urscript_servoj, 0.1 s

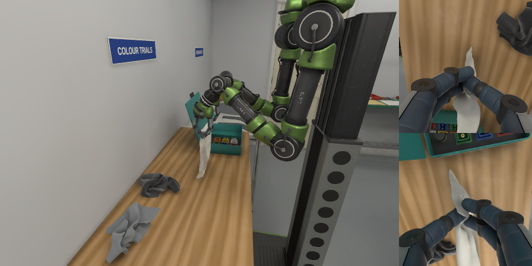R joints -16 -4 131 -13 -89 -165, 447 -145 1117, 0 -1 -100, -100 7 0, 0, tips 0 -9 145, 12 4 147, -12 3 147. L joints -24 -1 130 -15 -91 -162, 446 94 1126, 0 0 -100, 100 1 0, 0, tips 0 5 145, 12 2 145, -12 -7 148. Torso joints 799. Base. Camera 276 944 1494, 20 -90 -38, -98 -21 0
servoj([-0.2739, -0.0764, 2.2948, -0.2246, -1.5465, -2.8728]) # right
rq_move(255) # right
set_thumb([0.000, -0.009, 0.145]) # right
set_index([0.012, 0.004, 0.147]) # right
set_middle([-0.012, 0.003, 0.147]) # right
servoj([-0.4116, -0.0231, 2.2697, -0.2664, -1.5902, -2.8215]) # left
rq_move(255) # left
set_thumb([0.000, 0.005, 0.145]) # left
set_index([0.012, 0.002, 0.145]) # left
set_middle([-0.012, -0.007, 0.148]) # left
set_torso([0.799])
set_base([0.000, 0.000, 0.0000])

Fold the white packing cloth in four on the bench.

servoj([-0.2783, -0.0818, 2.3024, -0.2274, -1.5479, -2.8696]) # right
set_thumb([0.000, 0.012, 0.134]) # right
set_index([0.012, -0.013, 0.138]) # right
set_middle([-0.012, -0.013, 0.138]) # right
servoj([-0.4144, -0.0284, 2.2777, -0.2684, -1.5929, -2.8203]) # left
set_thumb([0.000, -0.017, 0.132]) # left
set_index([0.012, 0.015, 0.137]) # left
set_middle([-0.012, 0.014, 0.138]) # left
